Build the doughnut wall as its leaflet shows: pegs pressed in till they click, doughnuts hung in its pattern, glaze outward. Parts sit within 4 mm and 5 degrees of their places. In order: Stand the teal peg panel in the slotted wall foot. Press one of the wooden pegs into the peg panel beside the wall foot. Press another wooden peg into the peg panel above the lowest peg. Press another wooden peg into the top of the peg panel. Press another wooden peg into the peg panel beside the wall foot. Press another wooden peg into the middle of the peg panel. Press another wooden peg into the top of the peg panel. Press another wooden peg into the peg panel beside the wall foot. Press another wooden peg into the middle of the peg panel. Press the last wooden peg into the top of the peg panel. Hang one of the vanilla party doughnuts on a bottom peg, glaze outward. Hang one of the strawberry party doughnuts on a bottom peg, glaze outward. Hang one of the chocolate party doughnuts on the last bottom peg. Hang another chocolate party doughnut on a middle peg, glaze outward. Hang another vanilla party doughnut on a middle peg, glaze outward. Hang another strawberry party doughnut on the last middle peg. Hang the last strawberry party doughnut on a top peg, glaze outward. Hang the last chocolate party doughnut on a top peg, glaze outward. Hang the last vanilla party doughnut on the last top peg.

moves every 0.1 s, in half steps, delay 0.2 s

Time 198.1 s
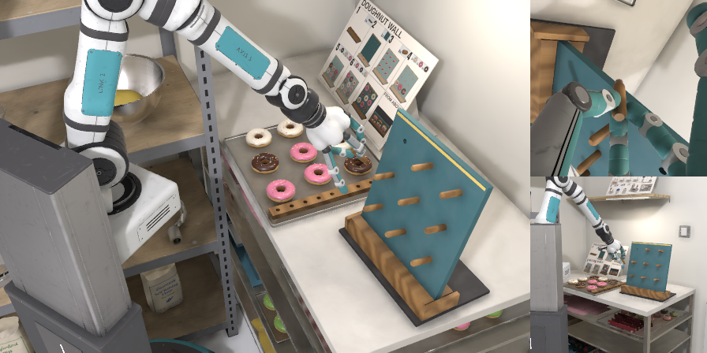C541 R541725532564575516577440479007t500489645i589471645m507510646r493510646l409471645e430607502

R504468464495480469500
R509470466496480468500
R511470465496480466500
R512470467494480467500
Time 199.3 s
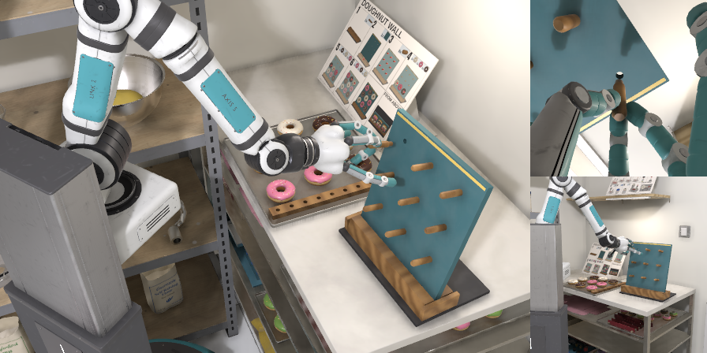C541 R548706513587526542524403510007t500489645i589471645m507510646r493510646l411471645e433608494

R498498501502500499500
hold
hold
hold
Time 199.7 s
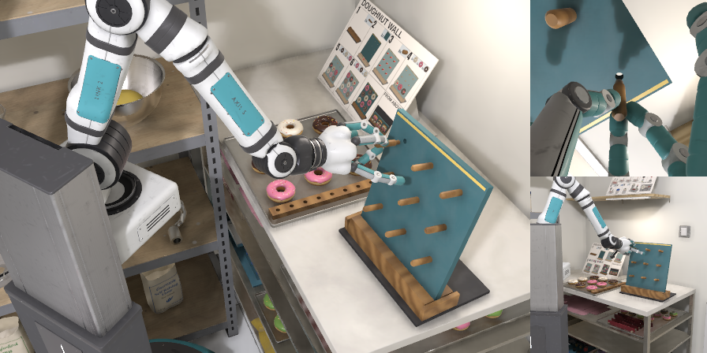C541 R551706514587523543521403510007t500489645i589471645m507510646r493510646l411471645e436609494

hold
hold
R500500500
hold
Rt500528477m482478478r517475477
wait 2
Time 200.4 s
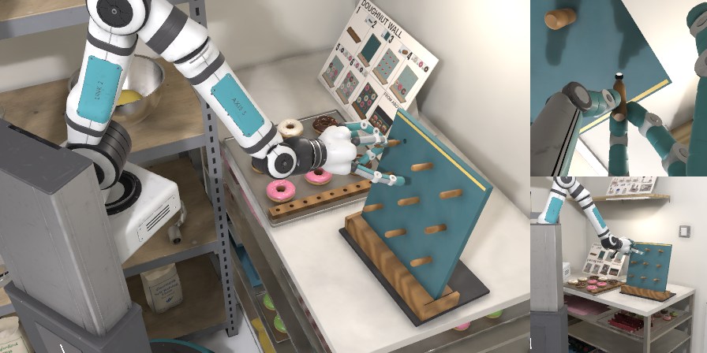C541 R551706514587523543521403510007t500489645i589471645m507510646r493510646l411471645e436609494

R506500503499500498500
R513502507
R514504509
R513502507
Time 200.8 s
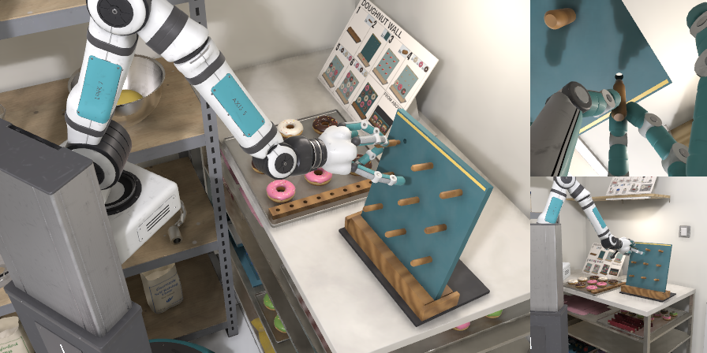C541 R551706514588523543521403510007t500489645i589471645m507510646r493509646l411471645e437610494

R512502505
R509502504
R509502504
R510502506
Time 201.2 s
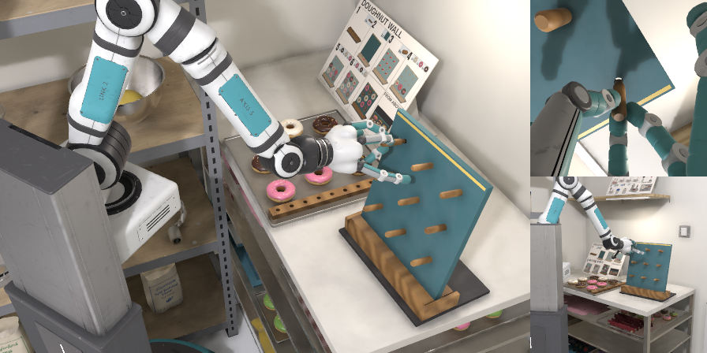C541 R555707516588523543520403510007t500489645i589471645m507510646r493509646l411471645e440611494

R511502508
R514502509
R515502508
R516504509
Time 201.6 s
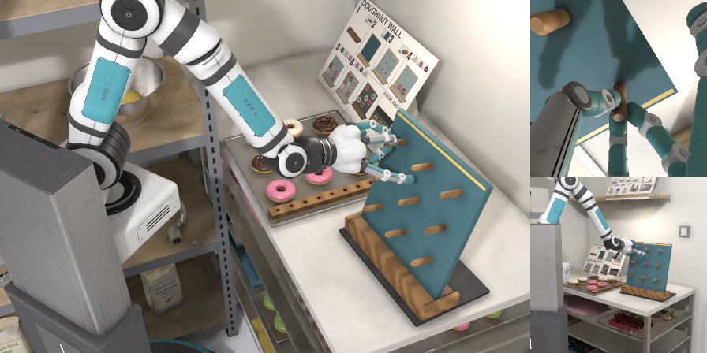C541 R556708517588523542520403510007t500489645i589471645m507510646r493509646l411471645e441611494

hold
hold
R505500502
R503500501
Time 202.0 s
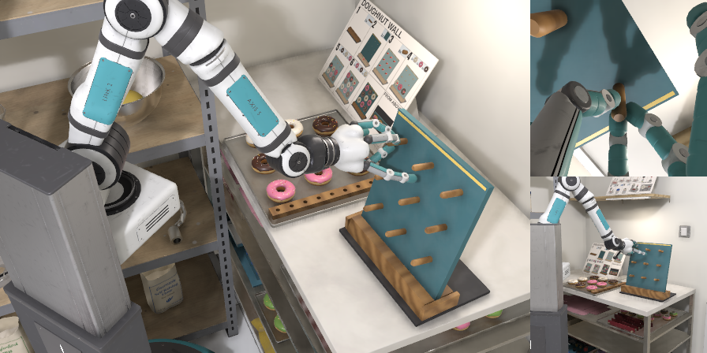C541 R558708518588523542520403510007t500489645i589471645m507510645r493509646l411471645e443612495

hold
hold
R500500500t500515490m491488491r510487490
Rt500501500m500499500r500499500
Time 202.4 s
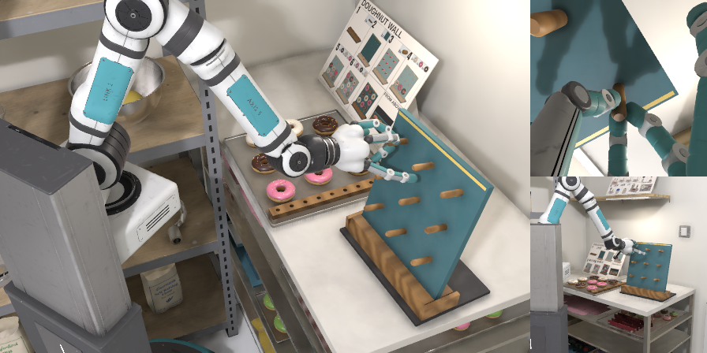C541 R558708518588523543520403510007t500489645i589471645m507510645r493509646l411471645e443612495

R497500499t500499500m500501500r500501500
R497500499
R496498497t500500499m500500499r500500499
R494498497t500499499i502499499m500500499r499500499l498500499
R482494492t500495499i504499498m503503499r497504499l496499498
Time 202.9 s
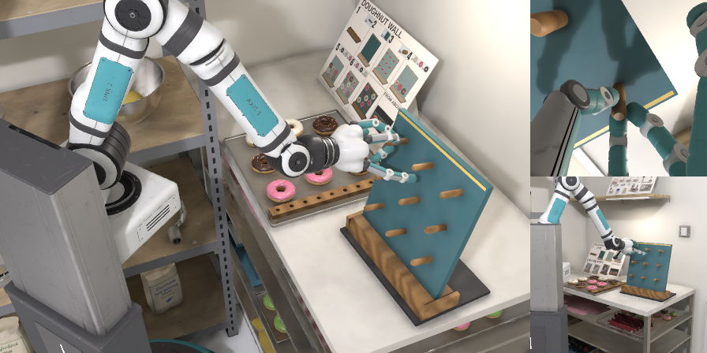C541 R558708518588523543520403510012t500487646i589471645m508512646r492511647l411471645e442612495

R470492486t500490500i512496494m506508499r494509499l486496493
R460488480t500488501i513496492m509511500r493511500l486495492
R454486477500498500500i515495490m506508501r495508501l484495489
R456486478t500496501i512496491m503504501l489496491
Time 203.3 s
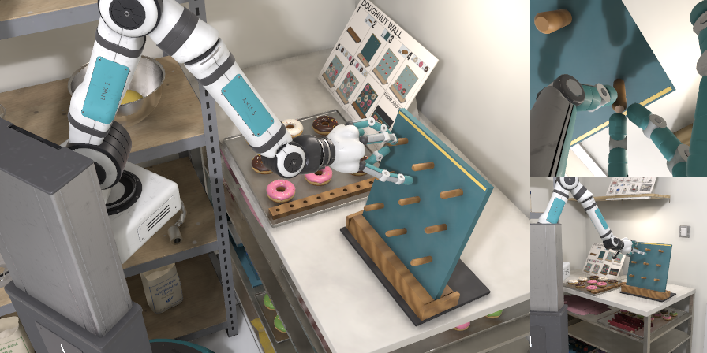C541 R554707516588523542520403510020t500482645i593470643m510515645r489514646l406469642e440611494

R464490483l492497493
R479494491i506498495m500500501l495499496
R494498497
hold
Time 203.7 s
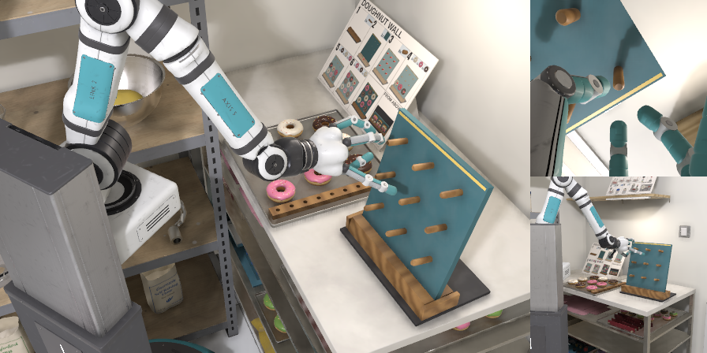C541 R545705512587523543520403511038t500473646i609465632m516522646r484522646l390464632e432608493

hold
Rt500499500
Rt500491503i497501503m505507503r495507503l504501503
Rt500471506i488504509m517523506r483524506l512504509
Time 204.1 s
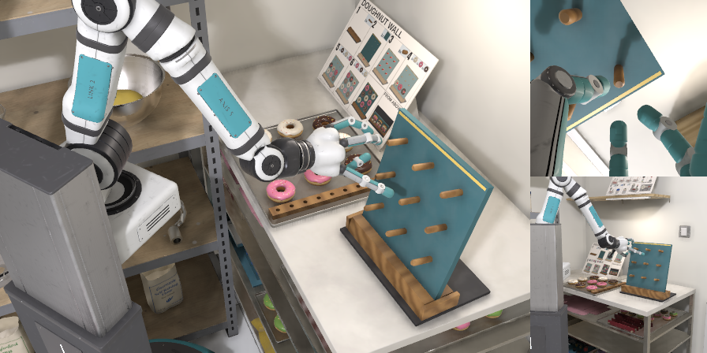C541 R545705511587523543520403511038t500473646i612463630m516522647r484522646l387464629e431608493

Rt500454504i479507514m529540503r471540503l521506514
Rt500447497i477507514m531542497r469542497l522507514
Rt500465494i484505509m522530494r478530494l516505509
Rt500482495
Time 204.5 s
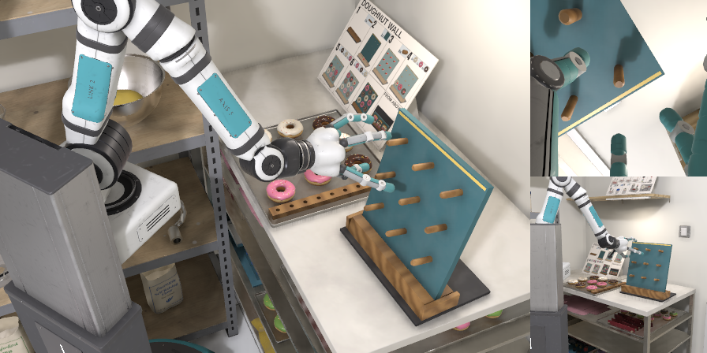C541 R545705511587523543520403511110t500436653i598468640m537550653r463551653l402468640e431608493

hold
hold
R495510521493500508500t500506500i498501500m500500499r501499500l502501500
R493520542488500516500t500511500i495502500m497496500r503496500l506502501
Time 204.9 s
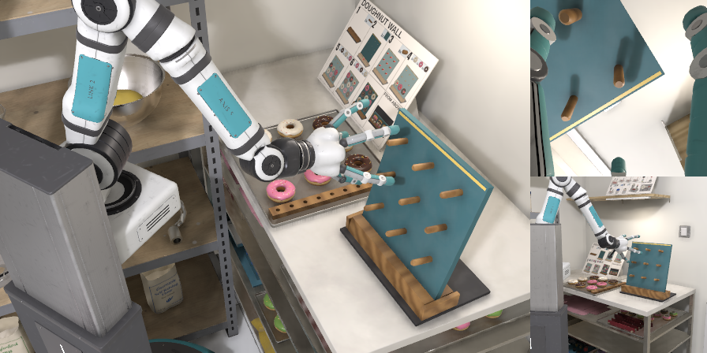C541 R545705511587523543520403511158t500409647i586472647m552572647r447572647l414472646e431608493

R488530563481498519500t500512500i492503500m495494500r505493500l508503500
R484536572478498523500t500509500i491503500m494492500r506492500l510503500
R481540578476496527500t500506499i490503499m494492499r506492499l510503499
R480542581474496528500t500505499i490503499m494492499r506492499l510503499
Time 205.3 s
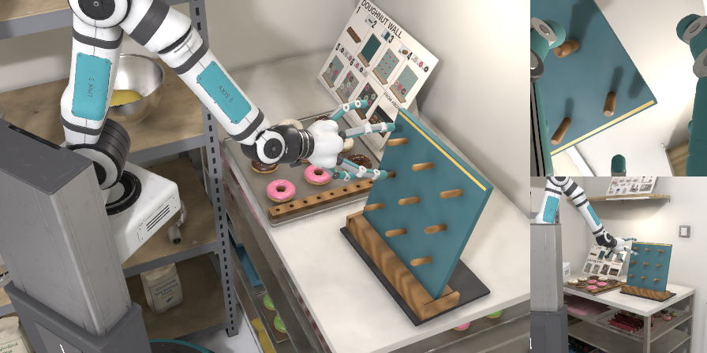C541 R543710521584537541531407521147t500421647i579474647m549567647r452567647l421475647e429607496

R480544581474494528500t500504500i490503500m494492500r506492500l510503500
R481544583475494529500t500505500i490503500m494491500r506492500l510503500
R485542583475494529500t500506500i490503500m494491500r506491500l510503500
R488542584475494529500t500507500i490503500m494491500r506492500l510503500
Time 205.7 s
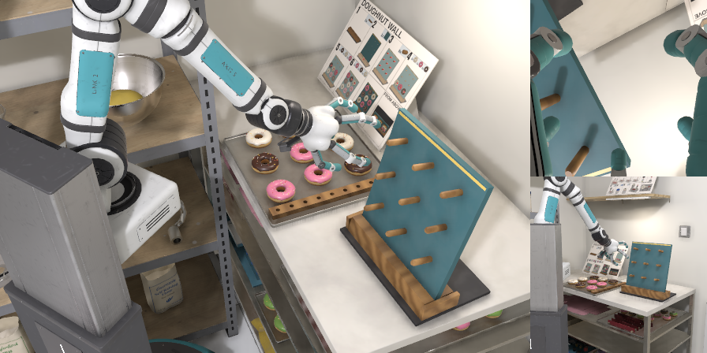C541 R539720538573560534548421538126t500428647i567478647m541557647r459557647l434478646e427607501

R492544583475494529500t500508500i495502500m497496500r503496500l505502500
R494546587476496531500t500508500i496501500m498497500r502497500l504501500
R499546591478496530500t500499500i495502500m497495500r503495500l506502500
R502546594478496532500t500511499i477508496m486480496r514480496l523508496
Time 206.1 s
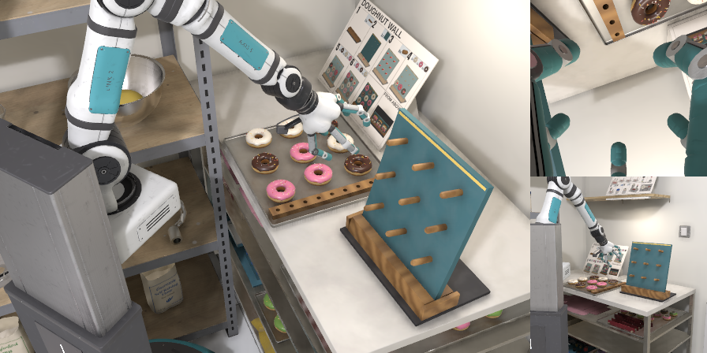C541 R537730556556579523561441553106t500437647i557481647m535548647r465549647l443481647e434609508

R508546596478498532500t500499500i500501500m499500500r501500500l499500500
R511548598481498533500t500502500i505498501l494498501
R514548599485498531500t500503500i507497501m504507501r496506501l492497501
R516546598487498532500t500502500i505498500m503504500r497504500l496499500
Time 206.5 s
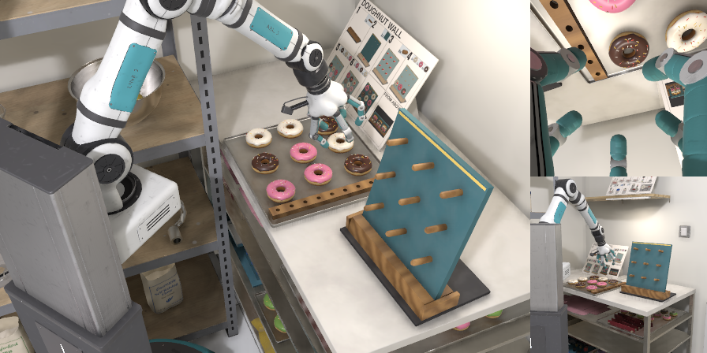C541 R538741576535593510571467562088t500442647i547485646m529540646r471540646l453485646e447618523

R516542594491498530500m502502500r498502500l498499500
R515542587492498527500t500498500
R512546573496498522500
R508552562499498519500l499500500
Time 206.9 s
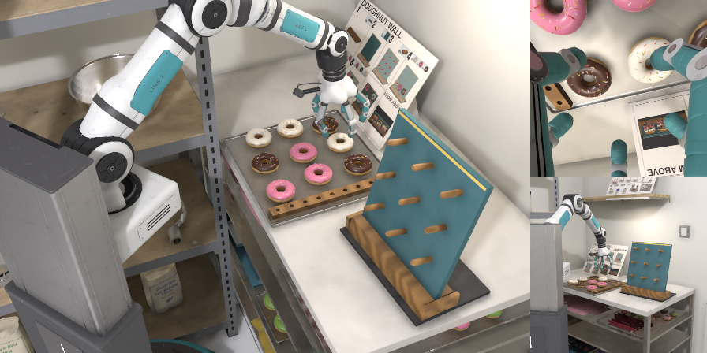C541 R540751597513599501575490565098t500443647i554482646m533546646r467546646l446482647e461637539

R505548538501498511500
R501542520501500506500
R500524504
R500510500
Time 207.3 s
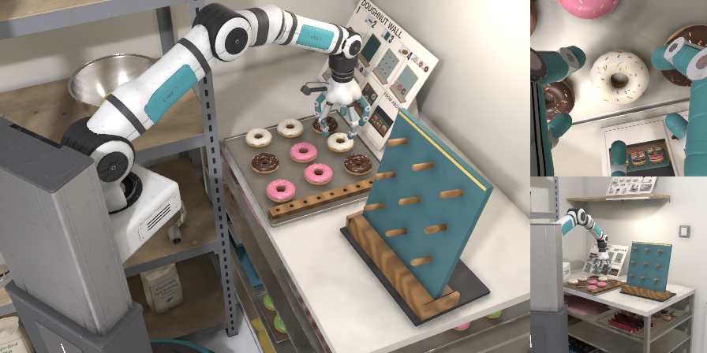C541 R542762608500600499575500566099t500442647i555482646m534547647r466547647l445482647e469657548

R499498498
hold
R499498498t500501500i499500500m499499500r501499500l501500500
R501514497t500505500i496502500m497496500r503496500l504501500
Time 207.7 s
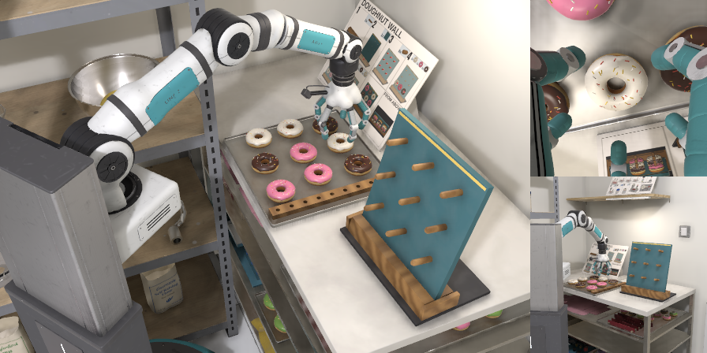C541 R542765609500600499575501566099t500442647i555482646m534547647r466547647l445482647e470660549

R503532494502500499500i495502500l505502500
R502544492t500505500i495502500m497496500r503496500l505502500
R501546493t500505500i495501500m497496500r503496500l505502500
R499536498t500505500i495501500m497496500r503496500l505501500
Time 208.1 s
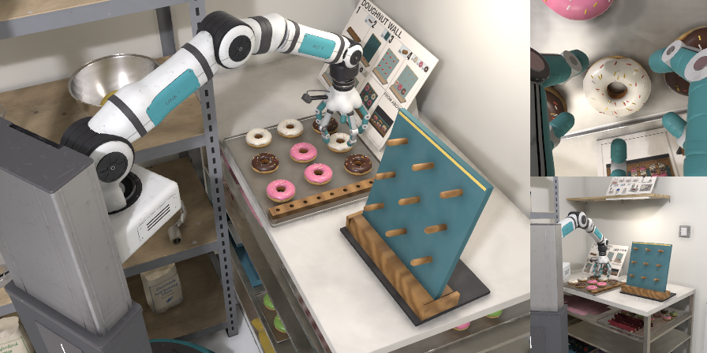C541 R542770608500600500575500566091t500446647i551484646m531543647r469543647l449483647e471662550

R499524498t500505500i495501500m497496500r503496500l505501500
R499510498t500505500i495502500m497496500r503496500l505501500
Rt500505500i495502500m497496500r503496500l505502500
Rt500505500i495502500m497496500r503496500l505502500
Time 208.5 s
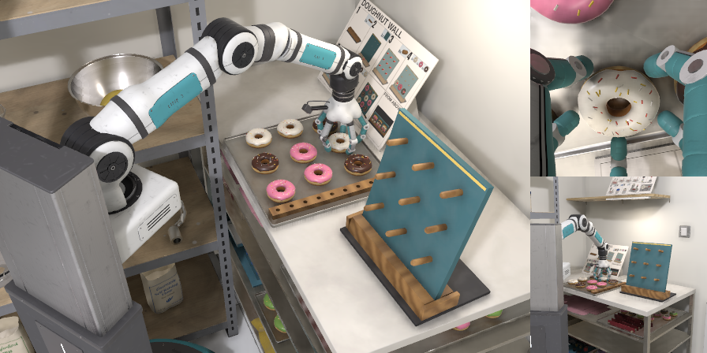C541 R542777608500600500575500566080t500452647i546485647m528539647r472539647l454485647e473666550

Rt500505500i495502500m497496500r503496500l505502500
Rt500501500i499500500m500499500r500499500l501500500
Rt500502499i497501499m498497499r502497499l503501499
hold
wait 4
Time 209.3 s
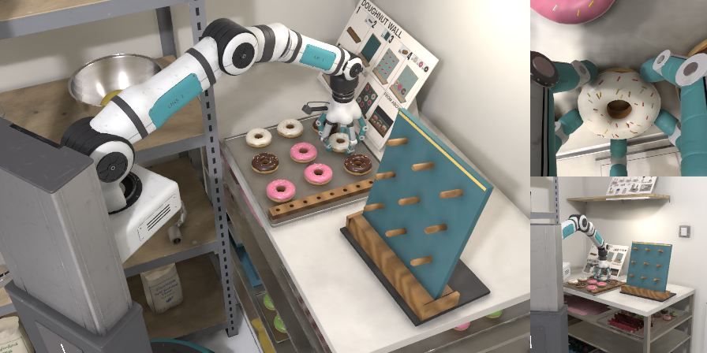C541 R542777608500600500575500566072t500456646i542486646m526536647r474536647l458486647e473666550

R499496498
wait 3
R498478496
R497456495
R497438481502496495500
R492436464502494490500
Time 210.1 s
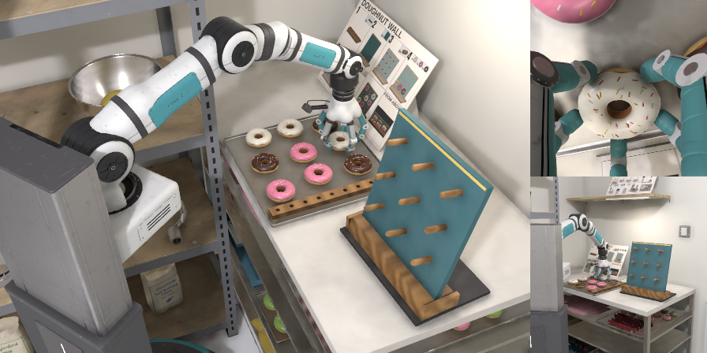C541 R542774608500600500575500566072t500456646i542486646m526536647r474536647l458486647e472665550

R487448441502490483500
R481468422504486478500
R477478410505484475500
R473482403506482474500
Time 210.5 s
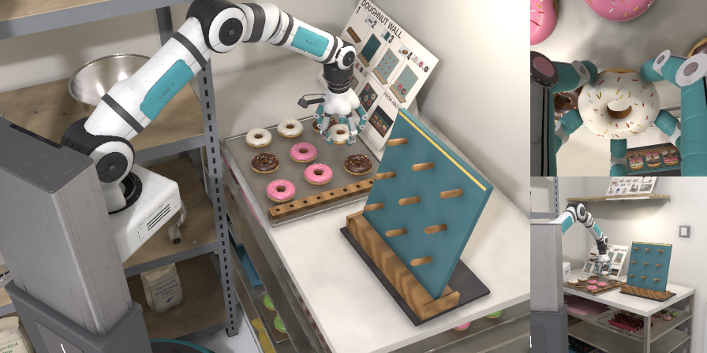C541 R541763599510600502571492570072t500456646i542486646m526536647r474536646l458486647e468649545

R471486398510480472500
R471486395512482471500
R473486394512484471500
R476486395514486470500
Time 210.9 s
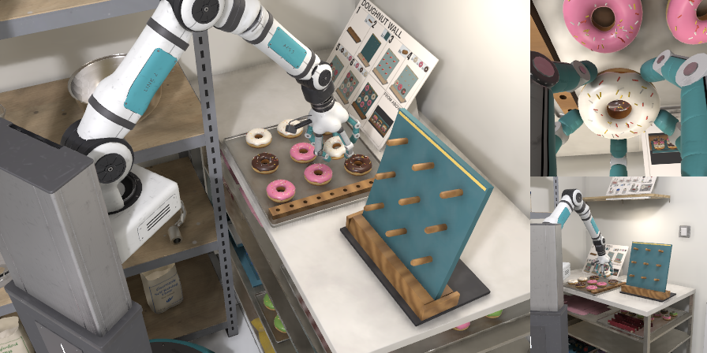C541 R536760578529595511557473578072t500456646i542486646m526536647r474536646l458486647e459630532

R480488395516486471500
R486486397518490470500
R493486397520494469500
R498486399519496467500
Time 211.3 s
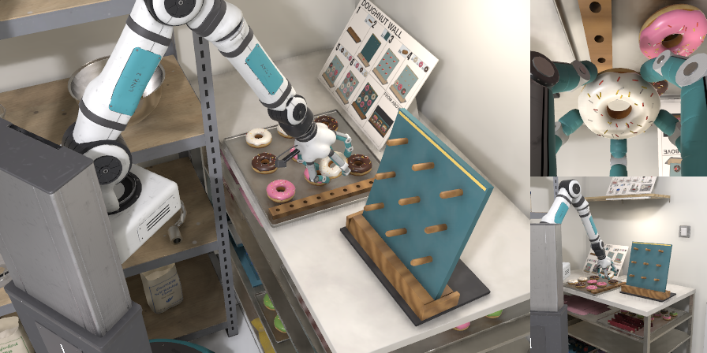C541 R531757557547585525541454579072t500456646i542486646m526536647r474536646l458486647e451619519

R499486405520498469500
R504486410520500469500
R508488412522504468500
R509488414522506468500
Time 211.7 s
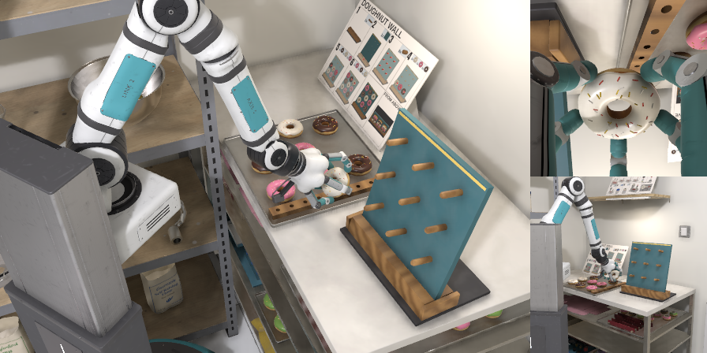C541 R531753536564567538526435572072t500456646i542486646m526536647r474536646l458486647e452617507

R509488418520506469500
R509488423520508469500
R511492431519508472500
R516494444518508474500
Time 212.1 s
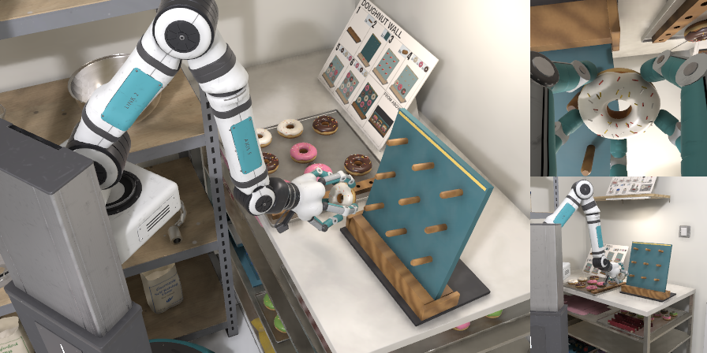C541 R533750519578545544511421560072t500456646i542486646m526536646r474536646l458486647e460622494

R521498464514506479500
R528504485508504485500
R524504498504502491500
R513502502
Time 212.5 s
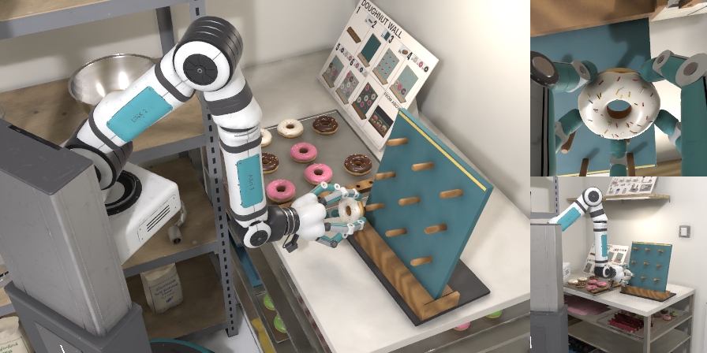C541 R537749508586526544500414551072t500456646i542486646m526536646r474536646l458486647e470631484

hold
hold
hold
hold
R498498501
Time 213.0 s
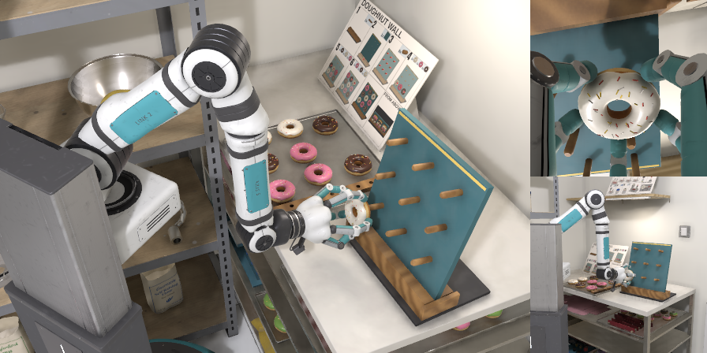C541 R540750508587523543498413550072t500456646i542486646m526536646r474536646l458486647e473635483

hold
R498500501
hold
R498498501i496500500m499497500r502499500
hold
R505498504
R516500512500502500500
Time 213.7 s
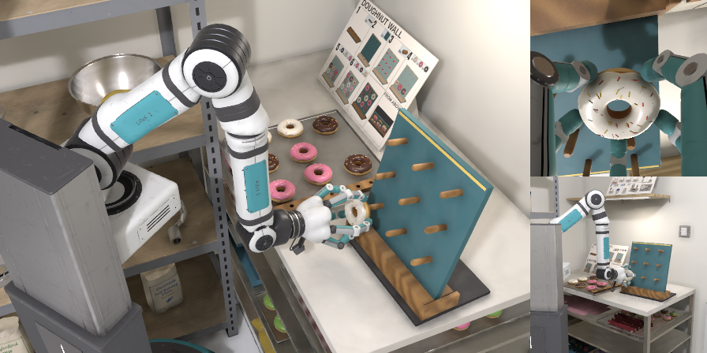C541 R540750508587523543498413550072t500456646i542486647m526536647r474536646l458486647e473635484

R523502517
R527504517
R528504514
R528506514i497502499m499498499r502497499
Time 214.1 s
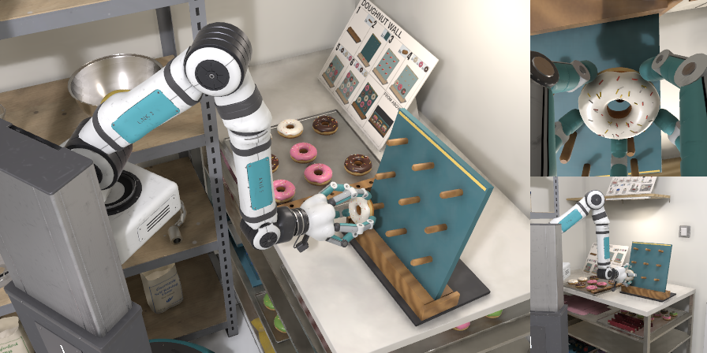C541 R543750511587523543499413550072t500456646i542485647m526535647r474536647l458486646e474635486

R526506515
R523506513
R516506509
R512504505
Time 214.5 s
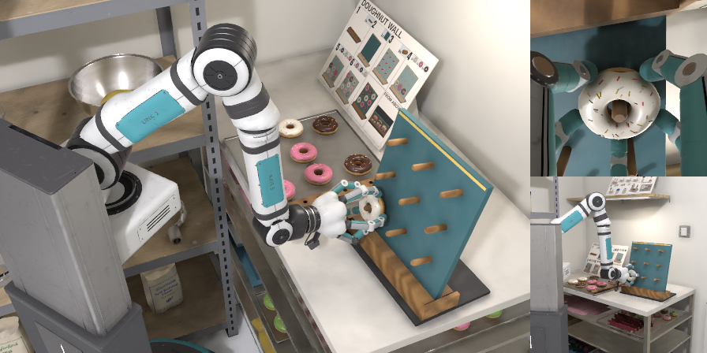C541 R550752514588523543499413550072t500456646i542486647m526535647r475536646l458486646e476638489

R506502503
hold
hold
R500500500t500501500r501499500
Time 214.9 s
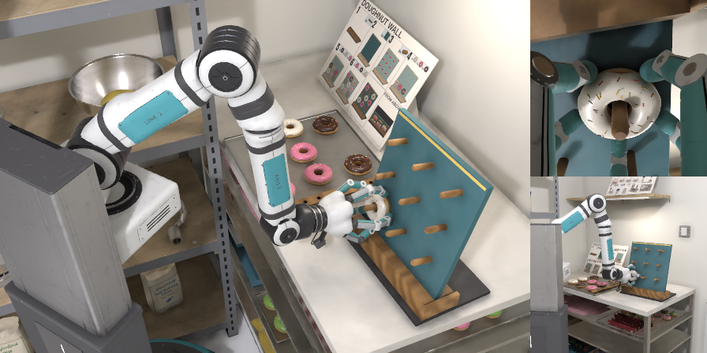C541 R553753515587523543499413550072t500456646i542486647m526536646r475535646l458486646e477639490

Ri499500500m499499500r500499500l501500500
R497500499t500499500i501500500m500501500r500501500l499500500
Rr500501500
R495498498t500499500i501500500m501501500r499501500l499500500
R494498497t500499500i501500500m501501500r499501500l499500500
R491496496t500497500i503499500m502503500r498503500l497499500
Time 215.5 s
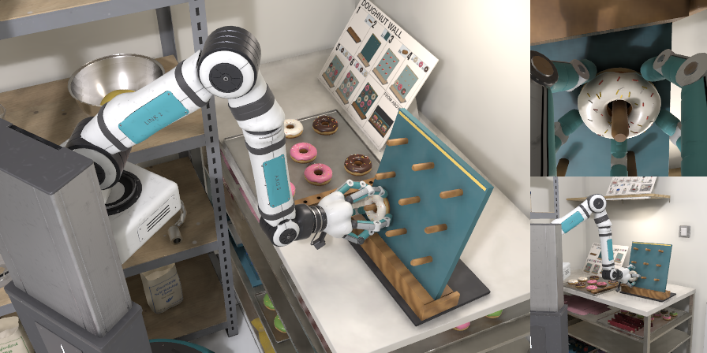C541 R553754515587523543499413550074t500455646i543486647m527537647r474536646l457486647e478639490

R485494492t500493500i506498500m504505500r496505500l493498500
R473490487t500490500i509497500m506508500r494508500l490497500
R458488481498500501500t500490500i510497500m506508500r494508500l490497500
R442484476497498504500i507498500m504505500
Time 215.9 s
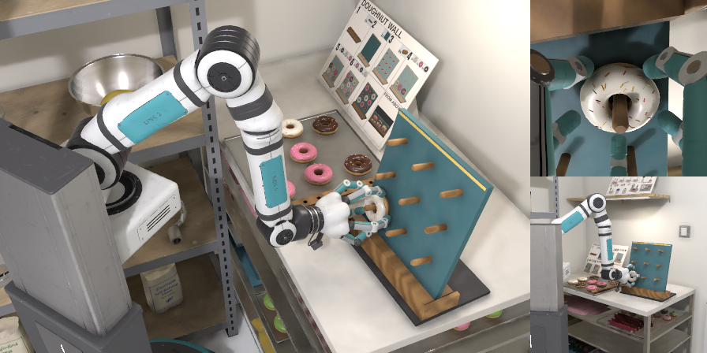C541 R550753514588523543499413550083t500450646i547485647m529540647r471540646l453485647e477639489

R432480479497498506500
R442482506492498515500
R459486538486498525500m500501500
R476488561480498531500
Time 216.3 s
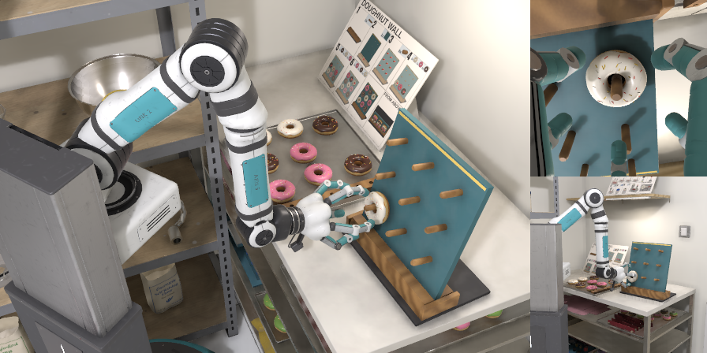C541 R538750510586528543502414552099t500442646i555482647m534546647r467546646l445482647e472633485

R485488569479498534500
R488488575482498534500
R488488575484500534500
R488492575484504534500
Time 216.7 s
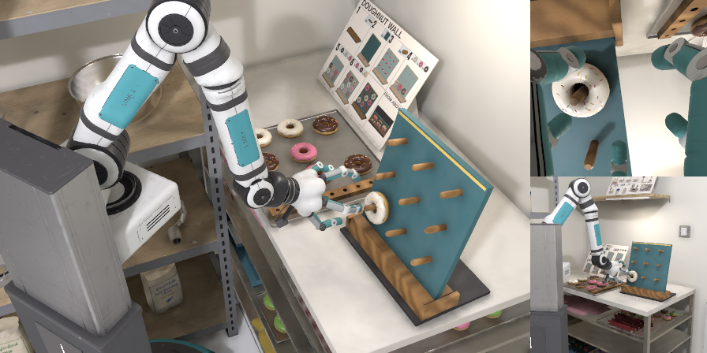C541 R533748523576552538520424562099t500442646i555482647m534547647r467547646l445482646e457620496

R488496575484506534500
R488500572485506535500
R489504569487508534500
R489508565487510534500
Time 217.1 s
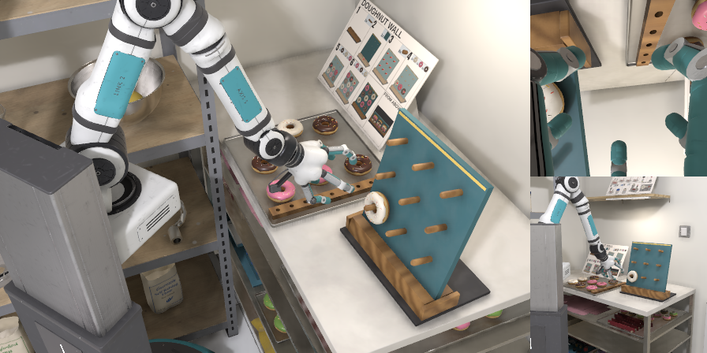C541 R530748539562573529539439569099t500442646i555482647m534547647r467547646l445482646e445613506

R489512565489510535500
R490514562489512535500
R489516560488514533500
R491516559488514533500
